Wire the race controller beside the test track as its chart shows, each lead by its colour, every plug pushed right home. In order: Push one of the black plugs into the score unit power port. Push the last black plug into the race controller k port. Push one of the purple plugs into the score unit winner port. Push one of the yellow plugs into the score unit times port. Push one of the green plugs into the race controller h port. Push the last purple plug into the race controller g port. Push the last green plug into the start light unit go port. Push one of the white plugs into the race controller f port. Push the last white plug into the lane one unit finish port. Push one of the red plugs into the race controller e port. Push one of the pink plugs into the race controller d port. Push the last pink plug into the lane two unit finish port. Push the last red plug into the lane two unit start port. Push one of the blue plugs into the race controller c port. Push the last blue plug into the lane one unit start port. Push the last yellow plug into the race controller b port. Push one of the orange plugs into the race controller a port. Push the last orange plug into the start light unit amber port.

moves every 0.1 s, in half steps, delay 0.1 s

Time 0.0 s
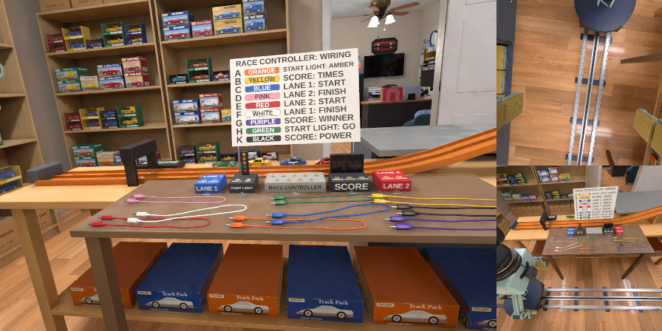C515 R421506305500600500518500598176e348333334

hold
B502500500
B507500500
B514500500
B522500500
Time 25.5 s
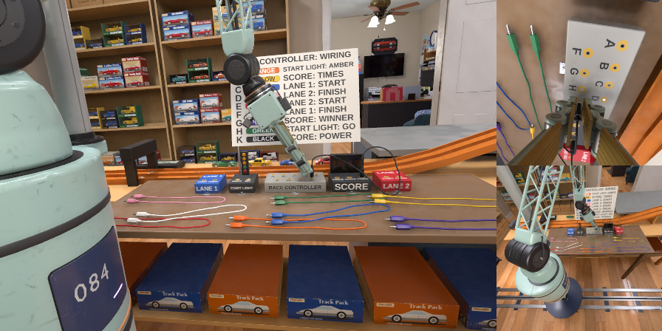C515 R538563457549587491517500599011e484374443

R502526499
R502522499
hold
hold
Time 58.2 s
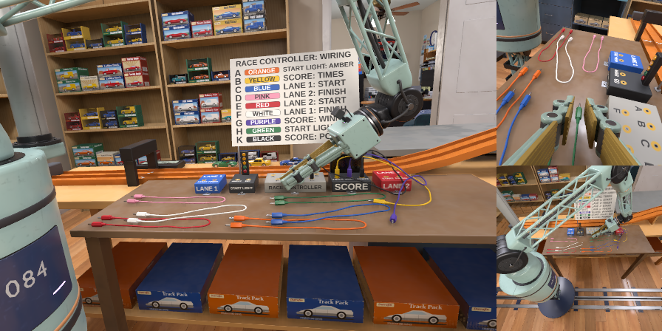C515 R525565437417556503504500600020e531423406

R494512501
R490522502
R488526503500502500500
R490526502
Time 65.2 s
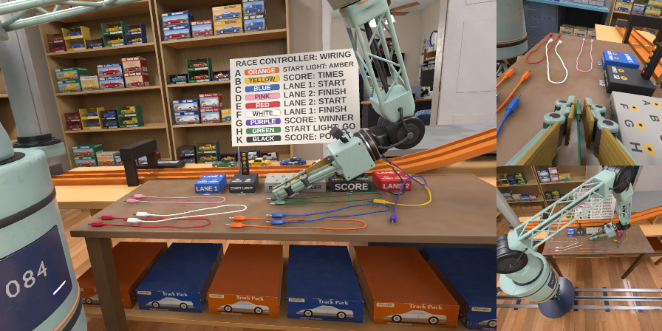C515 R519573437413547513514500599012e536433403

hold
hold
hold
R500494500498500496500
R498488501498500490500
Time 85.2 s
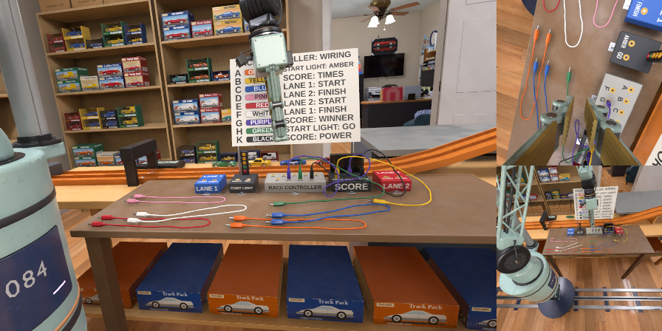C515 R519534442506599485500515599020e467351411

R500534452501506550500
R500540456504508551500
R502550466504508551500
R505554472506508550500
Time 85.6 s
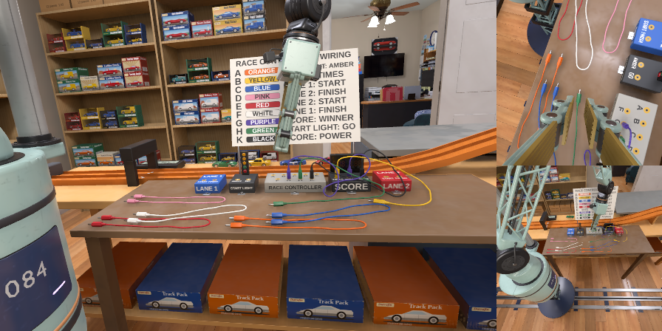C515 R519540432471595487499513599020e487362405

R508556483507506548500
R508556488507506545500
R505554491507504543500
R506552493508504541500
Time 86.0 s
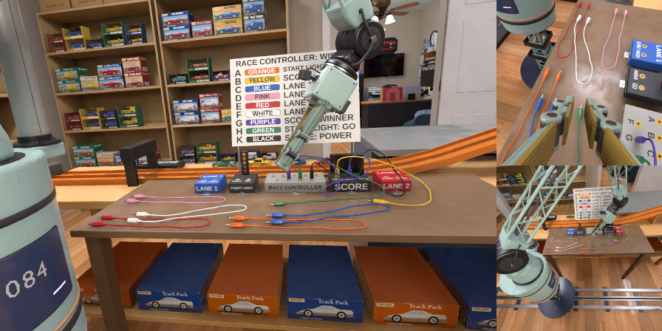C515 R521551428440580493500508600020e511386403

R506550495508504541500
R506546493509504538500
R506544493508502536500
R502532495505502526500
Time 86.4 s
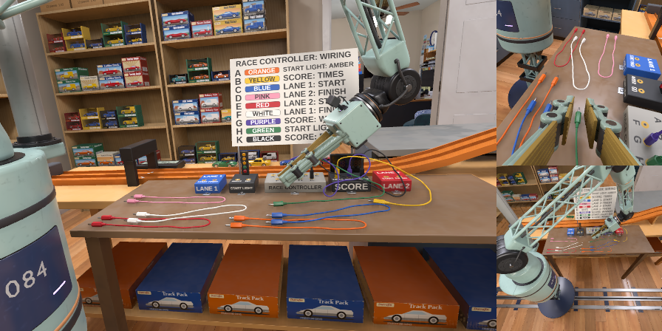C515 R523561427419559499500503600020e529413402

R500522496503502516500
R497510497502500508500
hold
R500502500
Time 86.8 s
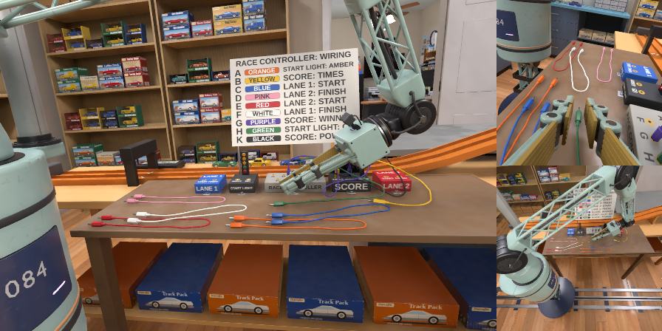C515 R523565426412547501501500600020e535428401

hold
hold
R496504500
R492512502
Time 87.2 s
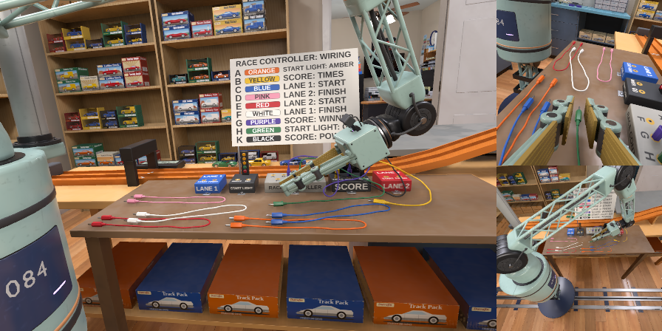C515 R523565426412547501501500600020e535429401

R488520503
R486526502
R487526501
R491524500
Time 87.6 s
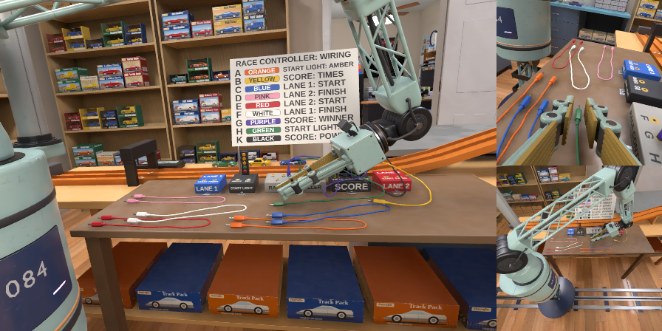C515 R521569427412547501501500600020e536431402

R496518500
R498512501
hold
hold
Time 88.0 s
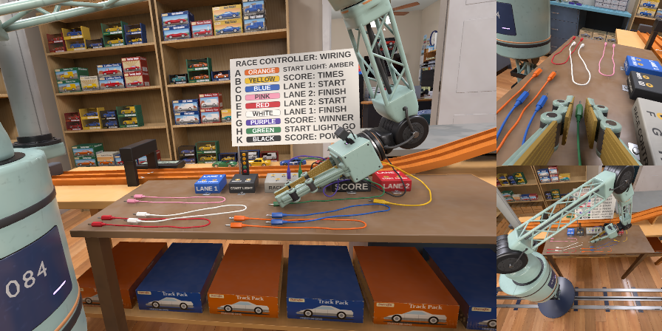C515 R519573427412547501501500600020e536434402

R500500500499502498480
hold
R500498500500500500500
hold
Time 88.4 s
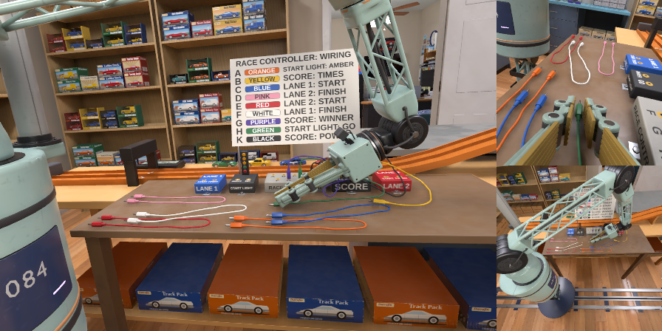C515 R519574427412547501501500600012e536433402

R500500500
hold
hold
hold
R499496498503502497500
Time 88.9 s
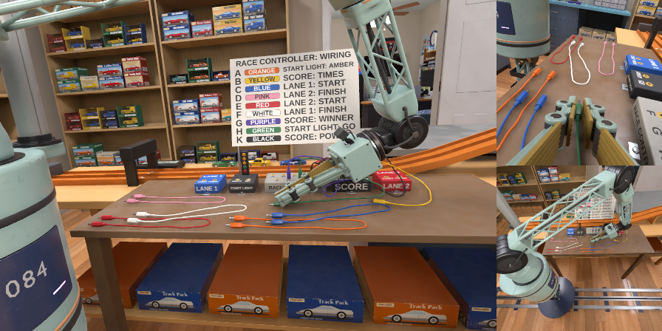C515 R519573427412547501501500600011e536433402

R499490498507502490500
R498476496512504479500
R496468495519504469500
R493458494523504463500
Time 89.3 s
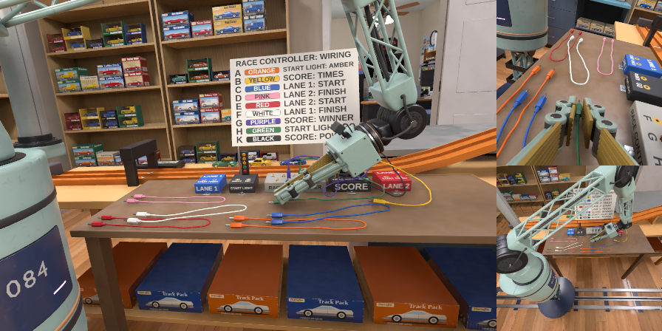C515 R519570427417555506503493600011e534425400

R493456494522502461500
R495452494524498460500
R496452495525494460500
R497450497525492458500
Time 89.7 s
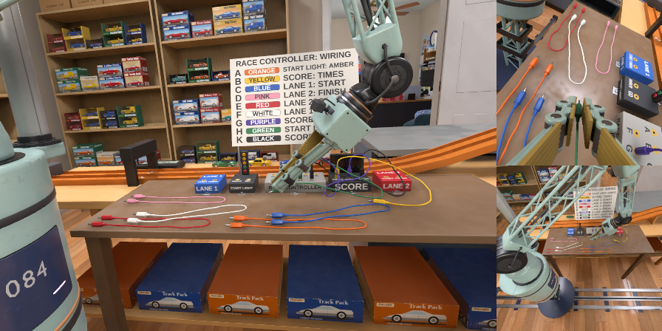C515 R517561425435574519499473596011e524397392

R497446499525488458500
R502446499523482459500
R506448499524478460500
R512452503522476461500
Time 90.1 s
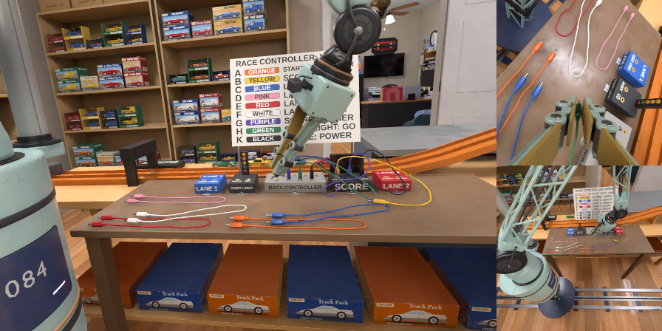C515 R517550425459586529478459588011e508372384

R515454504520474462500
R521456508517470461500
R525460511517468461500
R530464513516468462500
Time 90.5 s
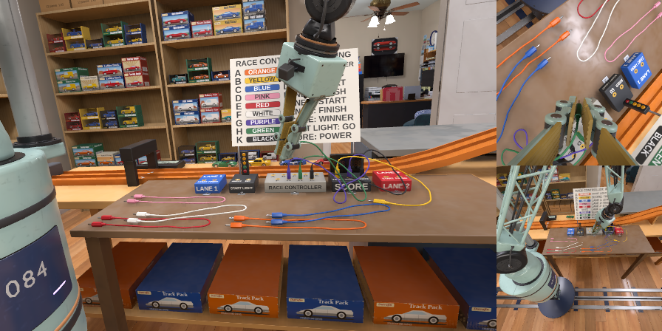C515 R521540426478591536448458574011e494358379

R535472515514466463500
R541478517512464464500
R546488518510464465500
R546494518507464464500
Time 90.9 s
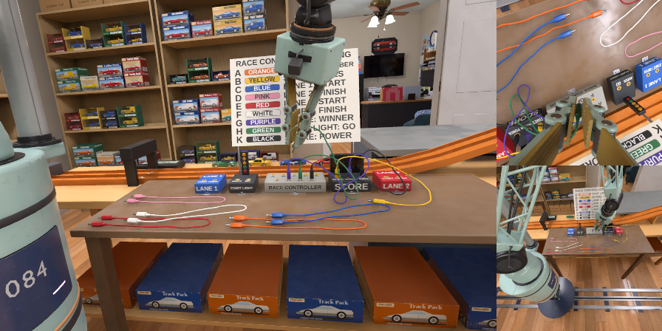C515 R529534430492591541420469552011e488351377

R544498519507464464500
R541498518506466466500
R538500516504470470500
R527500512503476477500
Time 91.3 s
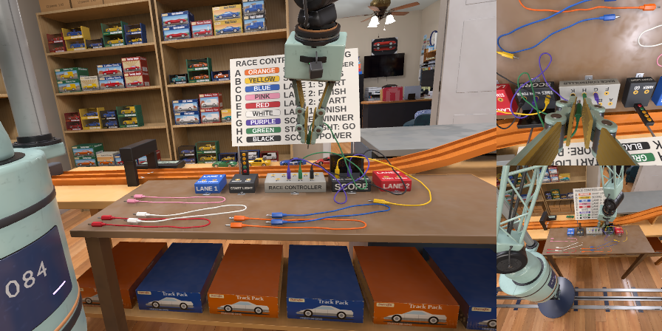C515 R538534434503589545404489527011e488352378

R517500508501484484500
R509498505502492490500
R503500503
hold
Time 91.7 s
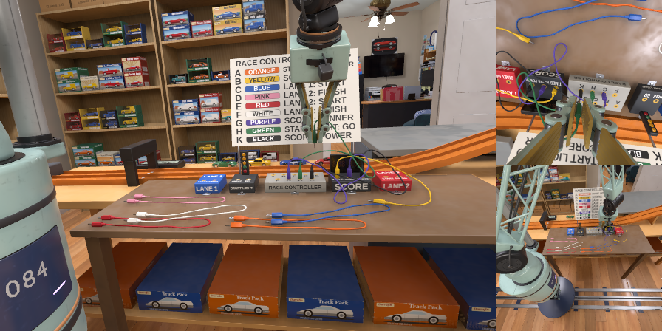C515 R542534435507588547401499517011e489353379

R500500500
hold
hold
B498500500
B489500500
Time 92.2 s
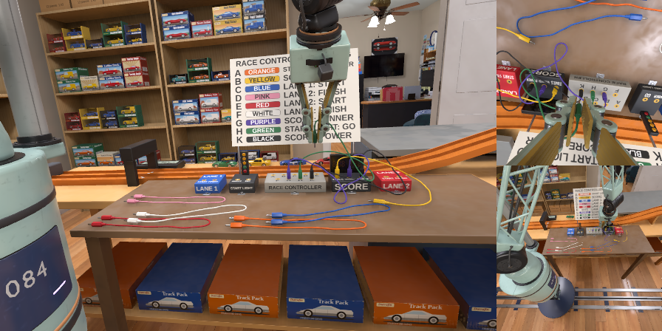C515 R542534435507588547401499517011e489353379

B475500500
B462500500
B451500500
B445499500
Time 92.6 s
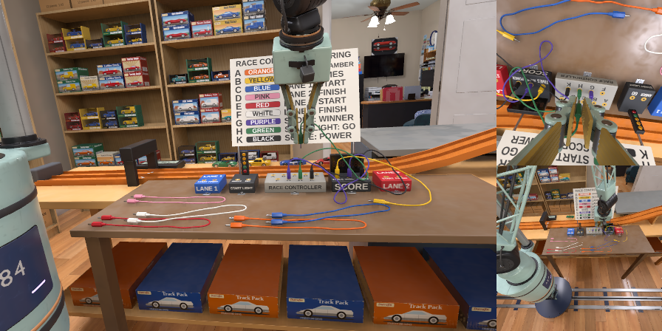C515 R530534437507588547401499517011e480353380

R498498501499500498500 B443499500
B444500500
B448500500
B456500500
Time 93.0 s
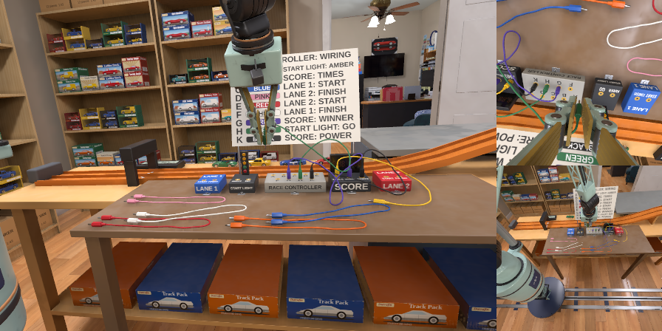C515 R506534442508588546401500517011e455352384

B467500500
B481500500
hold
hold
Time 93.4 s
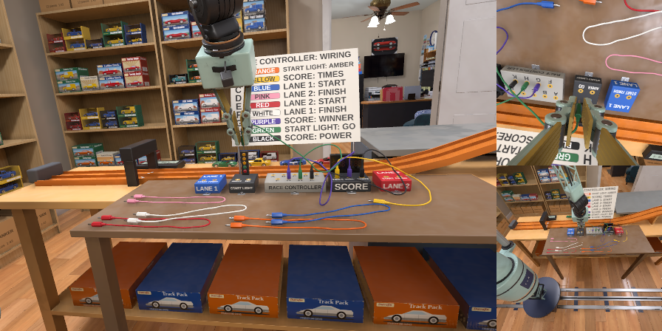C515 R493534444509588546401500517011e440352387

hold
hold
hold
R500502509500504500500
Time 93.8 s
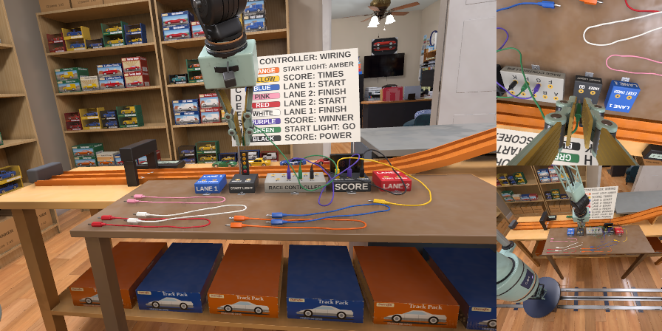C515 R494534443507588546401500517011e441352387

R500506520500508500500
R499508540500516500500
R500510557499522498500
R500522562499524498500
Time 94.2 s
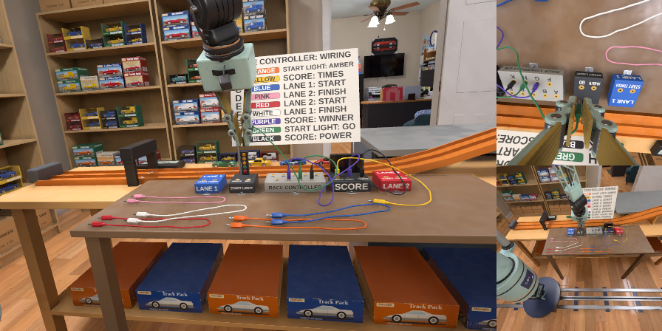C515 R494535450511588546403499525011e440353390

R500538553501522497500
R501548530502518499500
R501548511502512499500
R501534502502508499500
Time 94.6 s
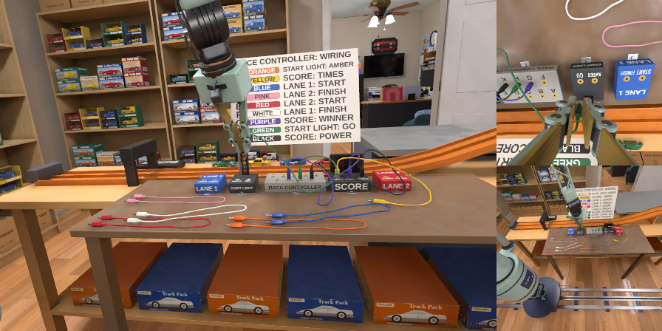C515 R493544459518589543408499539011e441358402

R500518500
R497506499
hold
hold
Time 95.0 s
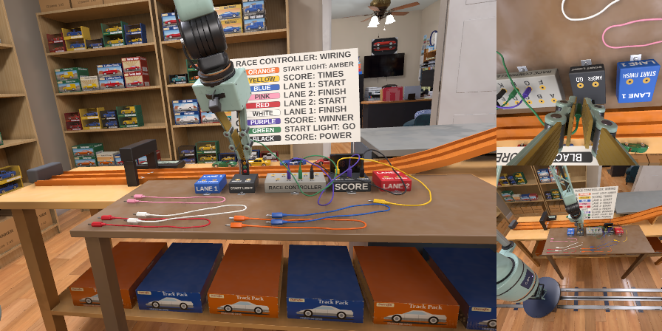C515 R493548459519588543409499542011e444361404

hold
R502514499
R502530499
R502546499501500497500
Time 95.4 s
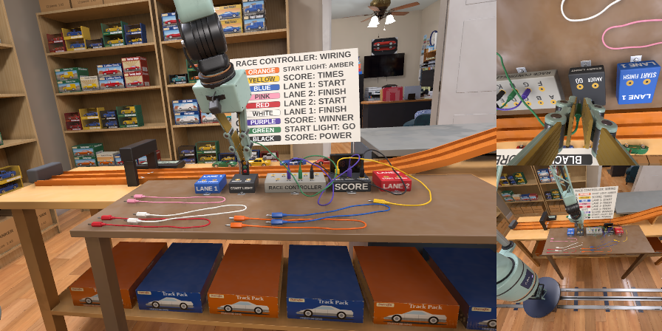C515 R493550459519588543409499542011e444362405

R500550500503500497500
R500542500
R502530499
R499520498
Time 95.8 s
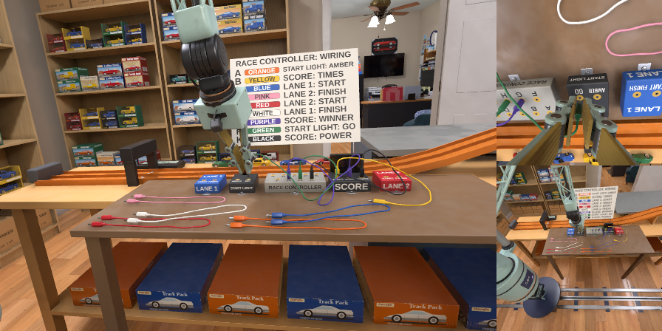C515 R494559459520587544409500541011e451370408

R501514502
R500514500
R500516500
R500520500
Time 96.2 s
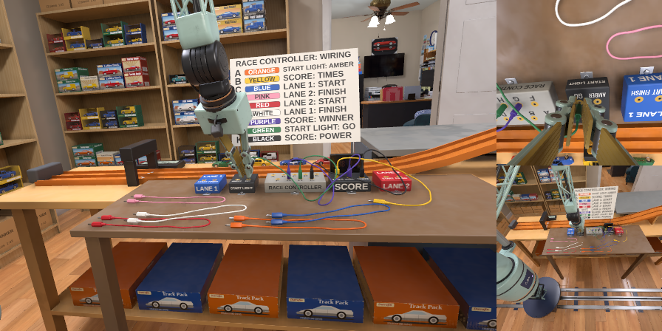C515 R494562459520587545409500541011e453373409

R500522500
R500522500
R499524498
hold
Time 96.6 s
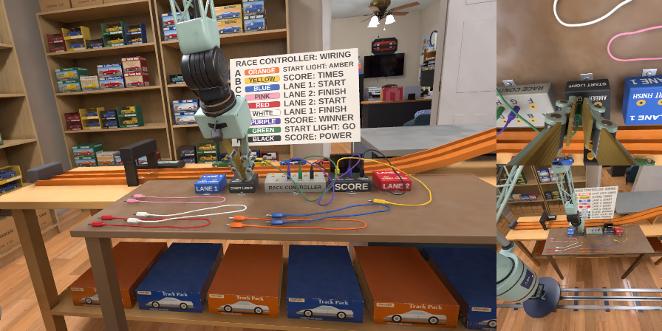C515 R494564459521587545409500541011e455375410

hold
hold
R499508498
R499502498496502502510
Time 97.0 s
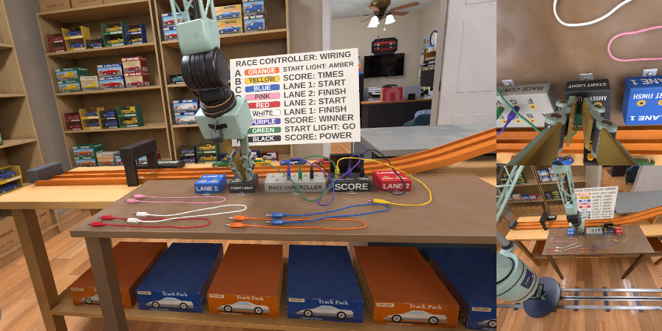C515 R494564459521586546409500541011e456376410

R499502498496502502509
R499500498
hold
hold
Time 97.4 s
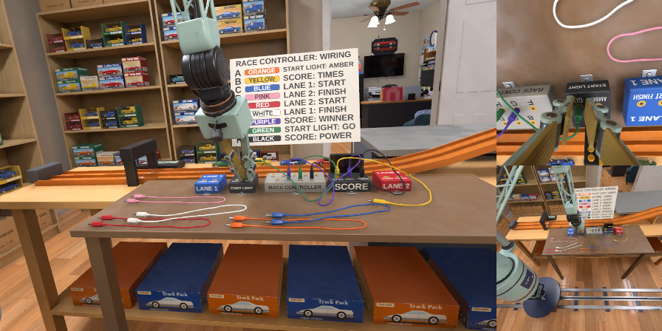C515 R494564459521587544409500542020e455375410

R499494498501502502500
R498486496504506505500
R497470493509512511500
R494454492514518516500
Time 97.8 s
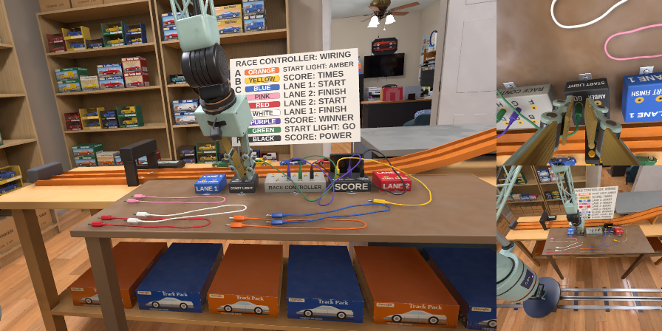C515 R493562458520587545411497545020e454374409

R492438488514522520500
R490426487513524523500
R479424483509524524500
R468428479507524525500
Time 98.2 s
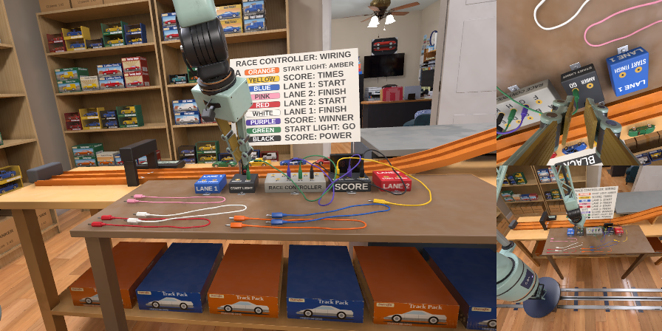C515 R491548456516585550422480559020e449365400

R456442476504524527500
R444456473503522530500
R434472471499522531500
R427486465495522533500
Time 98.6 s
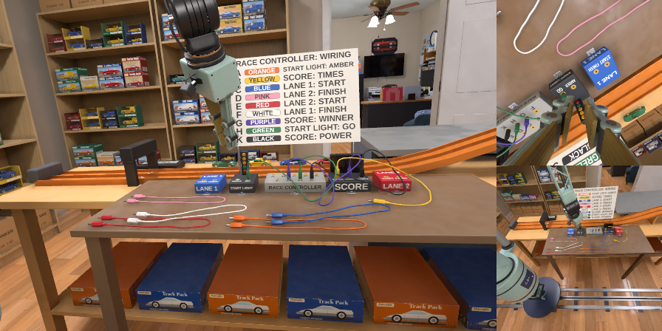C515 R481536450508586550439465571020e439353393

R425496466492520535500
R426502464491520537500
R428504463489522538500
R428508463488522541500
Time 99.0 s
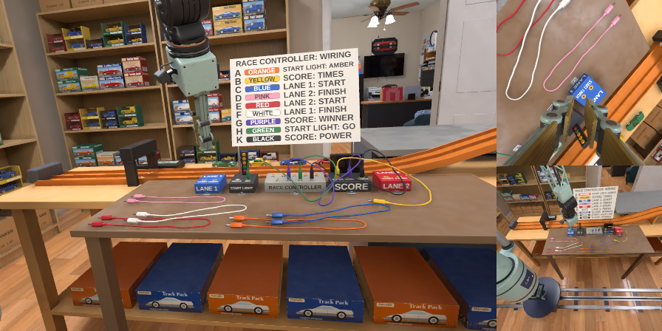C515 R466535442495589545462457582020e433348389

R428512463487522543500
R430516464486522546500
R433520465485520549500
R433526465483518550500
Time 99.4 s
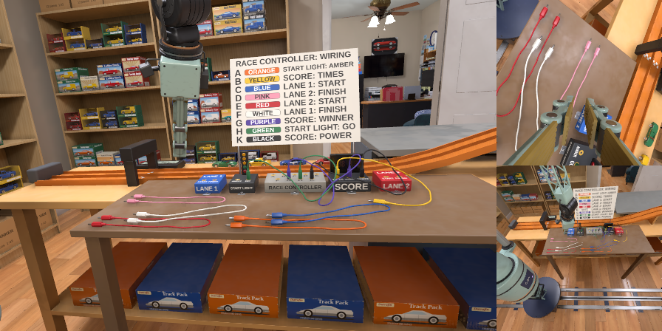C515 R451537435476589539491458590020e435349388

R439534464483514550500
R443540467483510550500
R451550470482508552500
R457556474484506551500
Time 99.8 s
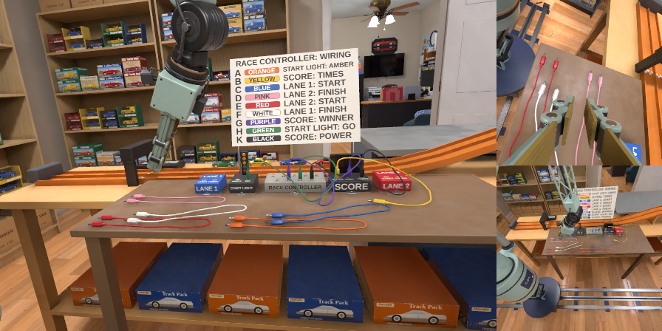C515 R438544427450580533515471594020e449360389

R469560481486504546500
R478558486486502542500
R485556491487500539500
R493556494489498538500
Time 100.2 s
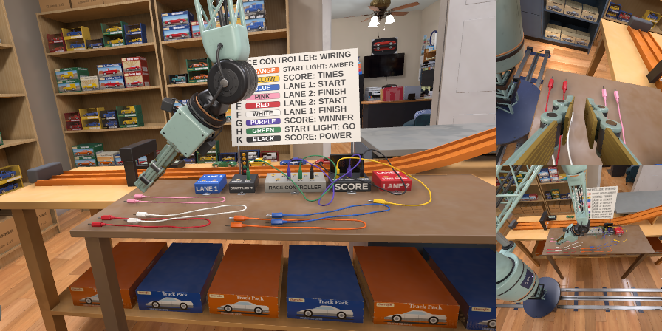C515 R432556423427563526525489596020e470384392

R499550498491498533500
R500534500495498522500
R500516500498498510500
R500506500499500503500
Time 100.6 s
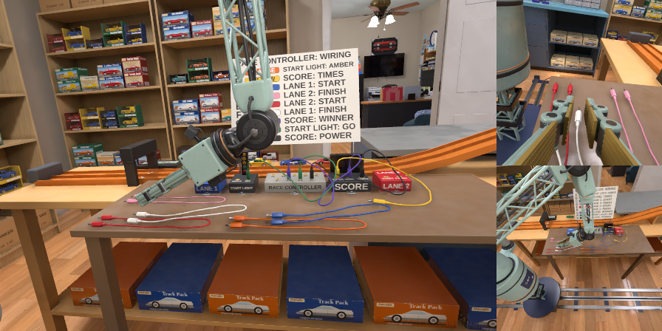C515 R432565422414547521524500597020e483408397

hold
hold
R496506502
R493512503
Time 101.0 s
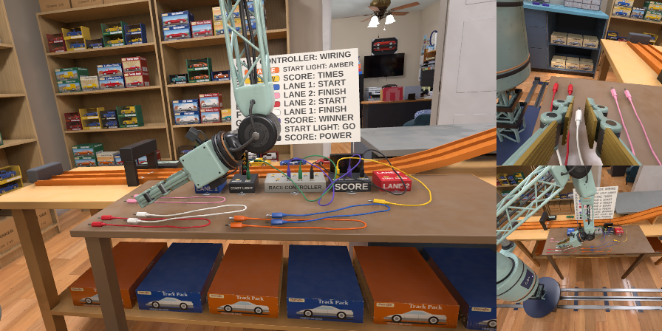C515 R432566422414547521524500597020e484410397

R490520507
R487526506
R489528505
R493522503
